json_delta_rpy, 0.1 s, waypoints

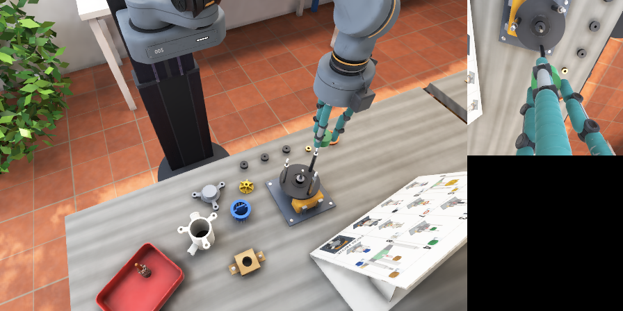R 575 258 1057, 0 0 -100, -50 -87 0, 37. Base. Camera 894 -88 1581, -55 20 -81, 39 92 -4

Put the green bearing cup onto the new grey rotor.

{"arm": {"position": {"x": 15.0, "y": -46.0, "z": -59.2}, "rotation": {"roll": -0.1, "pitch": 0.3, "yaw": 0.7}, "grip": 0.24}, "base": {"forward": 0.0, "left": 0.6, "turn_left": 0.0}}
